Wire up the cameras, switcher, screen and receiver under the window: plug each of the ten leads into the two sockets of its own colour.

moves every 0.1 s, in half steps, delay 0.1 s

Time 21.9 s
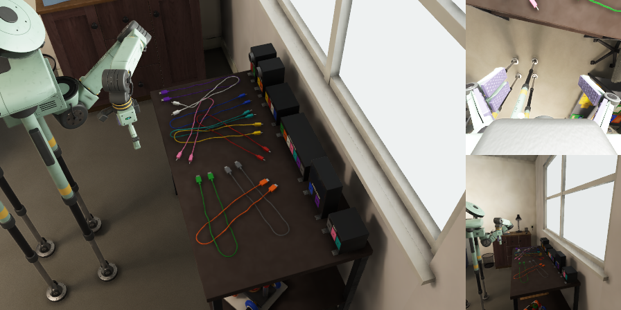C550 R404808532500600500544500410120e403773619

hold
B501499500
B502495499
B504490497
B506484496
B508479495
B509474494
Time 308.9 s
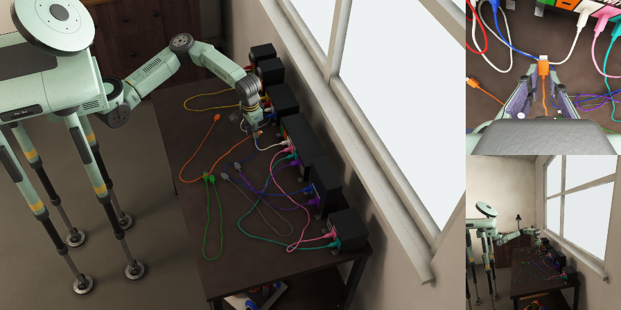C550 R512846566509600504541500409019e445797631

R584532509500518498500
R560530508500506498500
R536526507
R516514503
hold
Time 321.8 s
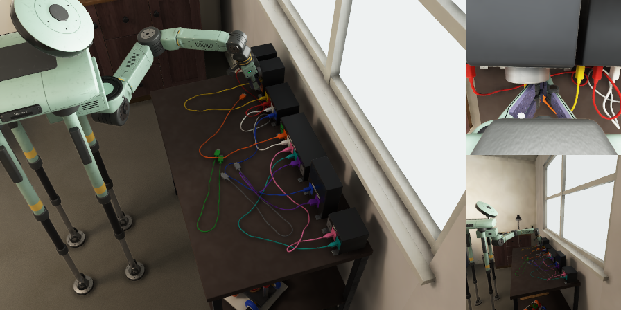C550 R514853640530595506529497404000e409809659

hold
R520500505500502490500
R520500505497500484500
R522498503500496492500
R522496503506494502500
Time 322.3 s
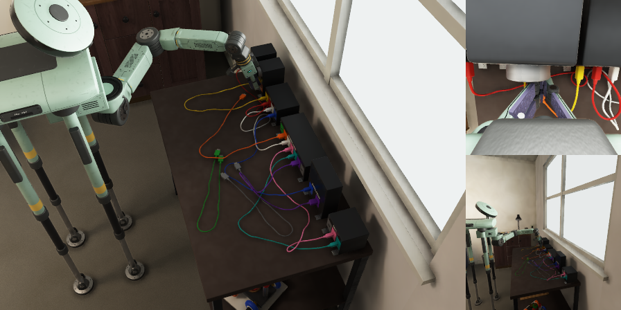C550 R514853640533594505530495405000e407810660

R522498503504498500500
R520498505500502494500
R520498505500504490500
hold
hold
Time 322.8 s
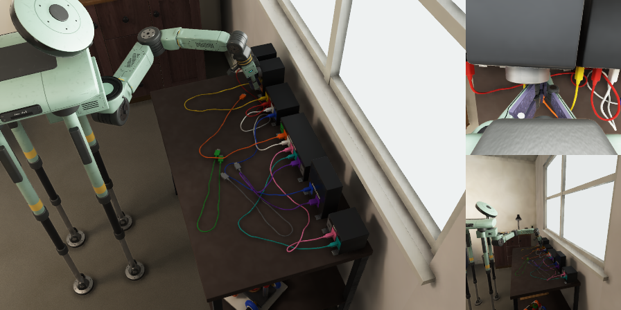C550 R514853640530595506532496405000e409809659

R524498505504496494500
R526498505506494494500
R526500507502502488500
R524502509497508480500
R524500507
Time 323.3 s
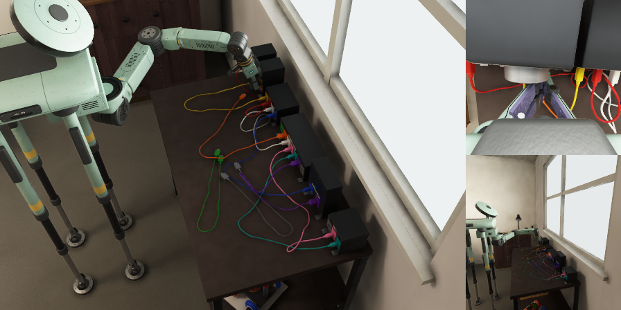C550 R514853640530595508533497406000e409809659

R526500505504498492500
R526498505
hold
hold
R528502507501502484500
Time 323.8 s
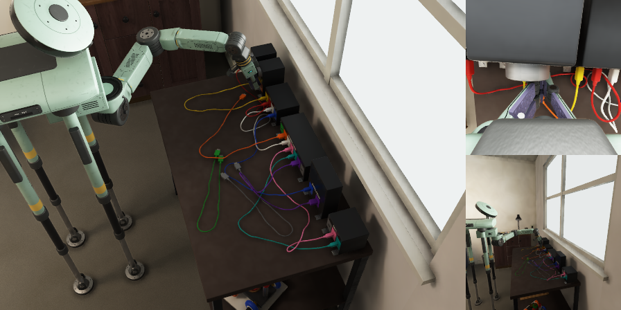C550 R514853640532594507533496406000e408809659

R530502509501502480500
R532500507506496492500
R534498505508490504500
R532498505506496498500
R530500509500504488500
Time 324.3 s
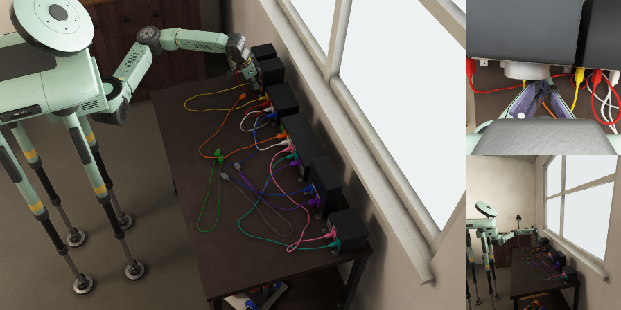C550 R514853639531595510536499407000e409808659

hold
R530500509502504488500
hold
hold
R532500507504496496500
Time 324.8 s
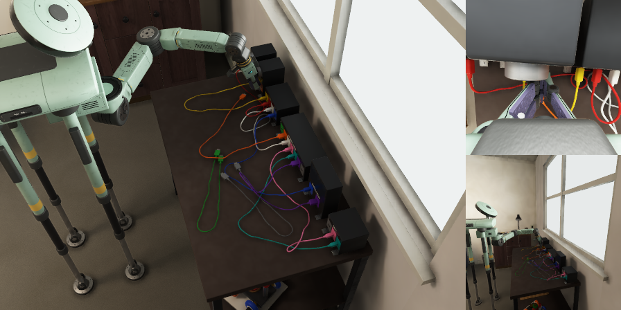C550 R514853639532594509534497406000e409809659

R534498505504494500500
R532500507502502488500
R528504511497510476500
R530502509499506480500
R532500507504498492500
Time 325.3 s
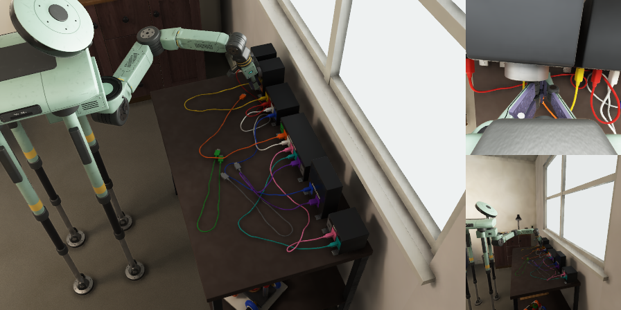C550 R514853639533594508534496406000e408809659

hold
hold
R530500507504500490500
hold
hold
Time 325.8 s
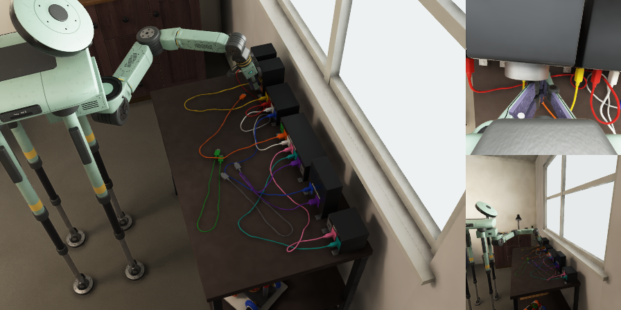C550 R514853639532594509536497407000e409808659

R530502509499504484500
R530502509497506480500
R532500507500500490500
R532498505506492502500
R532498507506496498500
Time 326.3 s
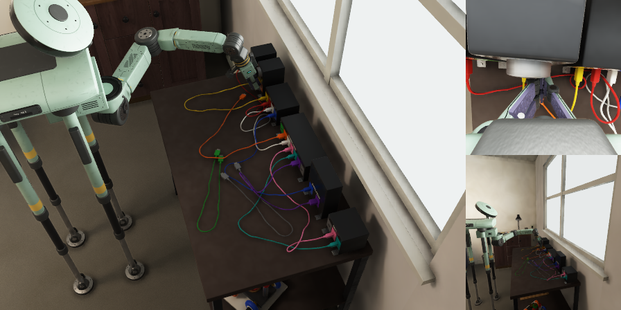C550 R514853639534594507535495406000e407810660

R530500509502504488500
hold
hold
hold
R528494507502502490540
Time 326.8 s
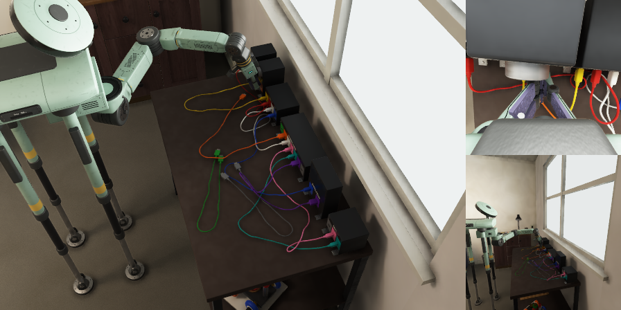C550 R514853639532594508536496407000e408809659

R522486505502500490540
R502462500502492492540
R478442495502478494540
R451442488502456500534
R439470476500440510500e496462494
